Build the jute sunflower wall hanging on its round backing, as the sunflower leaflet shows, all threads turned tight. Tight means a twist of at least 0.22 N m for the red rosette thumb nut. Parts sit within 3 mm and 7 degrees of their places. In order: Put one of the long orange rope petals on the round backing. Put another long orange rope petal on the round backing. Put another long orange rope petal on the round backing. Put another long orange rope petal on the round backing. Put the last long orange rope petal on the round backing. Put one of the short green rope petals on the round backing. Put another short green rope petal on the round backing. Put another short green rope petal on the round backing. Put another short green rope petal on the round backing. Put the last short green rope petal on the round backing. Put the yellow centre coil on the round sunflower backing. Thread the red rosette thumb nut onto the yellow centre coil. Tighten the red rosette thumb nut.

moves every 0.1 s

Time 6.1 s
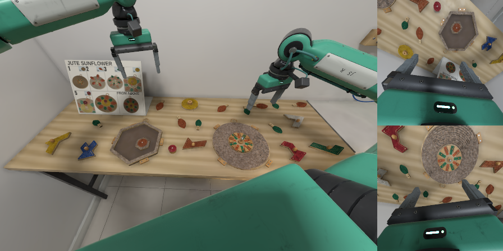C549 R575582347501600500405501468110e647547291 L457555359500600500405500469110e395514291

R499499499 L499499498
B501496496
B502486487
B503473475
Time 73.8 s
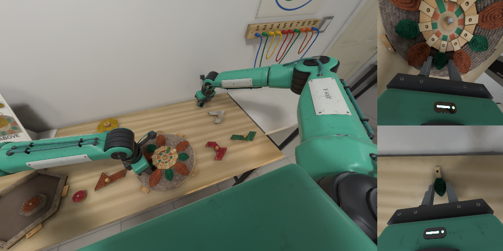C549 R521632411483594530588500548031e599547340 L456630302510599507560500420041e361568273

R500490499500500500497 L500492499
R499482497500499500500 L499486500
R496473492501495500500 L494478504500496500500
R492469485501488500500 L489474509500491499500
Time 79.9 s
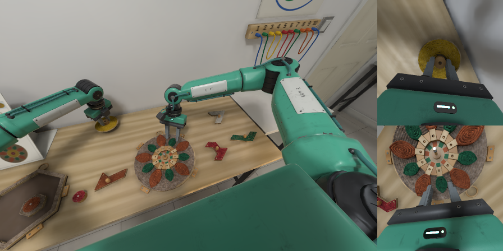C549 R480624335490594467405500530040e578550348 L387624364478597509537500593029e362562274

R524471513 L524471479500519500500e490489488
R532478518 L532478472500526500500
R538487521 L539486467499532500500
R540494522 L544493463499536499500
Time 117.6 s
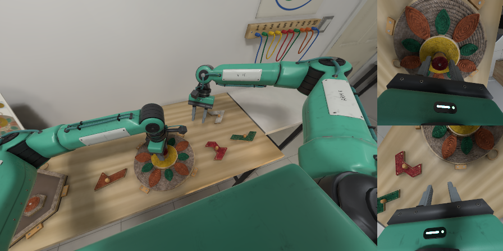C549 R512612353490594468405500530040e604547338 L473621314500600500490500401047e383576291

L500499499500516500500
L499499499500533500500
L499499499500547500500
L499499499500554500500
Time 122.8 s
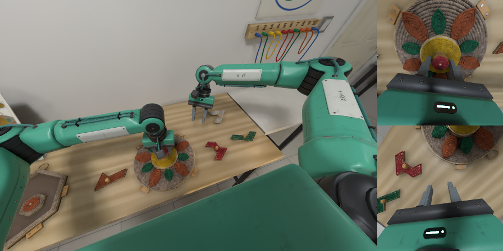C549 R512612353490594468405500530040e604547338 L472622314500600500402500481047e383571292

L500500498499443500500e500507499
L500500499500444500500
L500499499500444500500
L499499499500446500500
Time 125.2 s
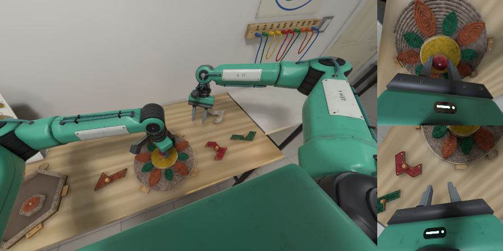C549 R512612353490594468405500530040e604547338 L472622314500600500434500576038e383566293

L500500499500555499500
L500500499500556500500
L500500499500555500500e500493501
L500500499500549500500
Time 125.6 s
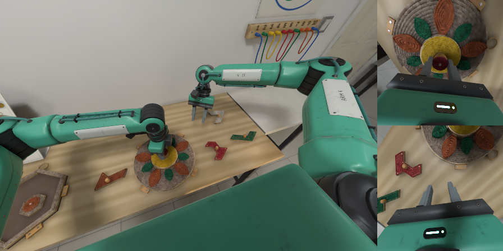C549 R512612353490594468405500530040e604547338 L473622314500600500509500600038e383564293

L500500499500541500500
L500500499500533499500
L500500499501528499500
L500500499501525500500
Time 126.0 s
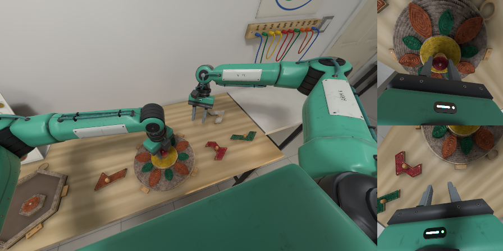C549 R512612353490594468405500530040e604547338 L472622314500600500564500577038e382563293

L500500499501524500500
L500500499501523500500
L500500499501524499500
L500500499500524499500e500495500
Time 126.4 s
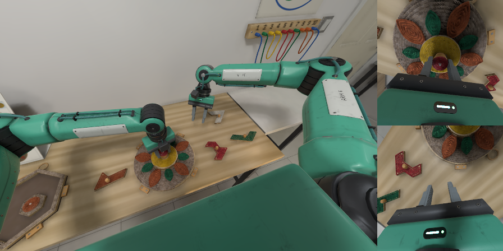C549 R512612353490594468405500530040e604547338 L472622314500600500587500550038e383562293

L500500499500524499500
L500500499501524499500
L500500499501524499500
L500500499500524499500
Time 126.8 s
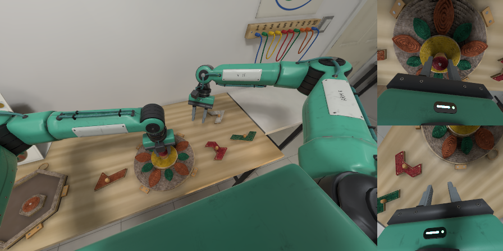C549 R512612353490594468405500530040e604547338 L472622314500600500598500521038e383560293

L500500499500523499500
L500500499500524499500
L500500499500524499500
L500500499501524499500
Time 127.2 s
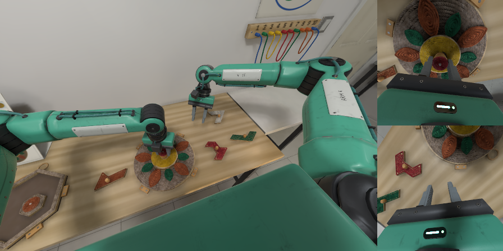C549 R512612353490594468405500530040e604547338 L472622314500600500599500487038e383560294

L500500499500524499500
L500499499500524499500
L500499499500522499500
L500499499500514499500
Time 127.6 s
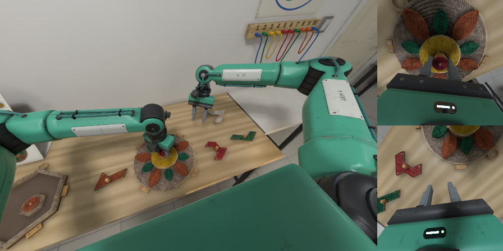C549 R512612353490594468405500530040e604547338 L472622314500600500589500454038e383559293

hold
L500499499500497500500
hold
hold
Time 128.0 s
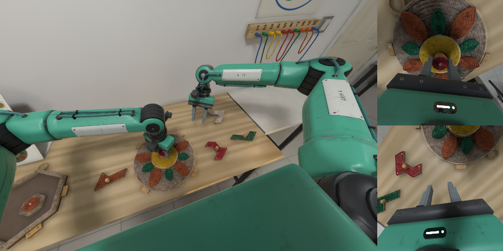C549 R512612353490594468405500530040e604547338 L473622314500600500586500449038e383559294

hold
hold
L499499499500507500500
L499499499500515500500
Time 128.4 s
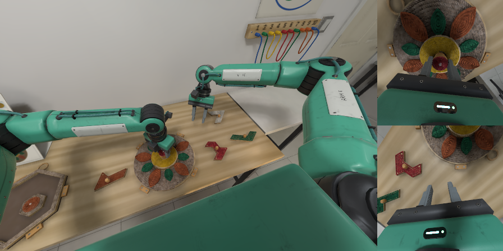C549 R512612353490594468405500530040e604547338 L472622314500600500583500445038e383559293

L499499499500518500500
L500499499500516500500
L500499498500510500500
hold
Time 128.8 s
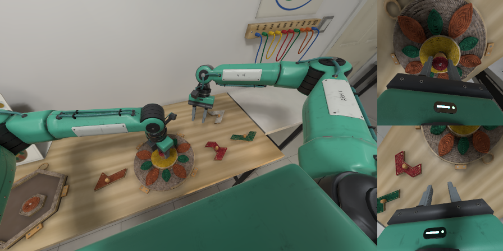C549 R512612353490594468405500530040e604547338 L473622314500600500573500431038e383559293

hold
L499499499501507500500
L499499499501512500500
L499499499500513500500
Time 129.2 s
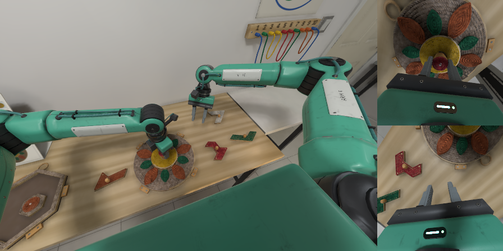C549 R512612353490594468405500530040e604547338 L472622314500600500567500426038e382559293

L500499499500511500500
L500499499500508500500
hold
hold
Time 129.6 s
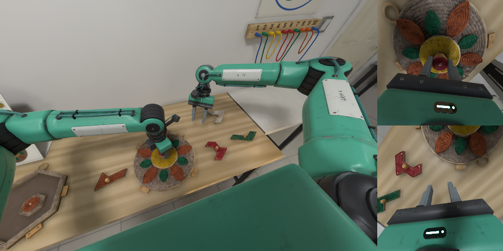C549 R512612353490594468405500530040e604547338 L473622314500600500559500420038e383559293

L499499499500501500532
hold
hold
hold
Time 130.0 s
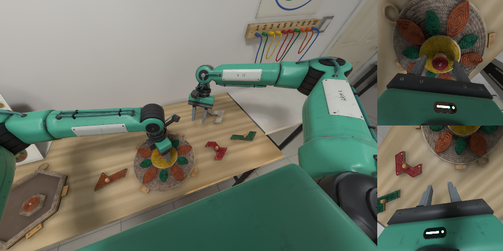C549 R512612353490594468405500530040e604547338 L472622314500600500559500419070e383559293

L500498498
L500490498
L499480498
L496469497500498500500
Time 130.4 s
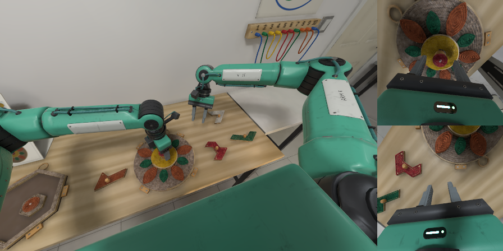C549 R512612353490594468405500530040e604547338 L472616314500600500559500419070e382557293

L491462494500495499500e489478492
L484463490500491500500
L477469486500488500500
L472479482500485500500
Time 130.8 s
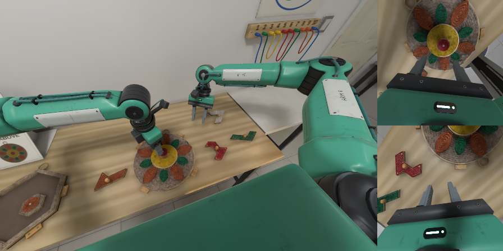C549 R512612353490594468405500530040e604547338 L465602310500600501570500428070e376548289

L468488480500483500500
L466495479500482500500
L466498479499482500500e470498468
L468499480499483500500
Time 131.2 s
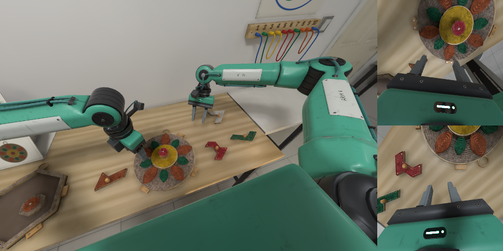C549 R512612353490594468405500530040e605547338 L453601303500600500584500446070e364547276

L472499483500485500500
L477500486500488501500
L482500489500490501500
L487500492500493500500
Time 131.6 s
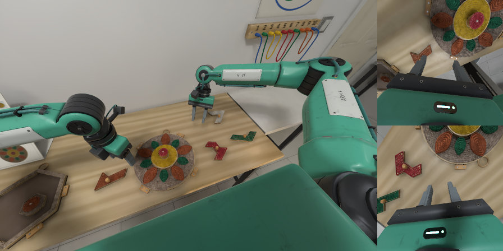C549 R512612353490594468405500530040e605547338 L443601297500600501593500463070e355547266

L491499494500495500500
L495499496
hold
hold
hold
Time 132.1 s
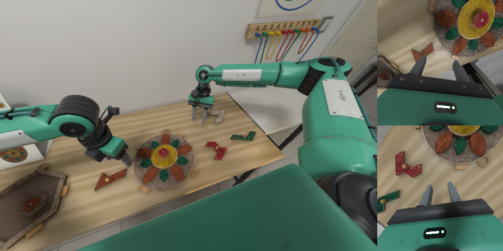C549 R512612353490594468405500530040e604547338 L440601296500600501594500467070e353547263

hold
L500499498500499500500
hold
L501500499500500500500
hold
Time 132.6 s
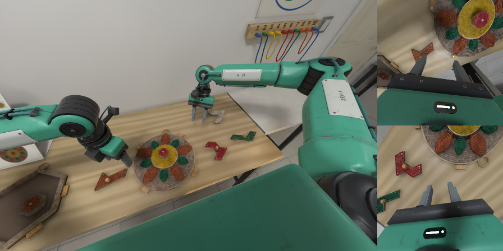C549 R512612353490594468405500530040e604547338 L440601296500600500595500468070e353547263

hold
L500499499
hold
hold
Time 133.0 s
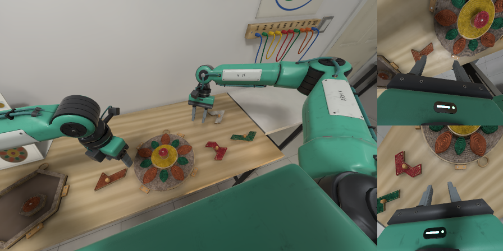C549 R512612353490594468405500530040e604547338 L440601296500600500595500467070e354547263

hold
hold
hold
hold
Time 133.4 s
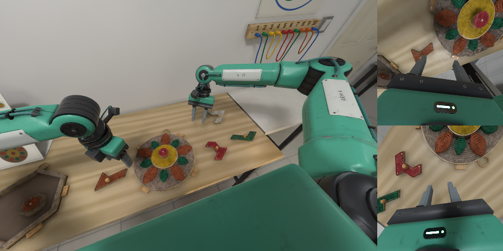C549 R512612353490594468405500530040e604547338 L440601296500600500595500467070e354547263

done
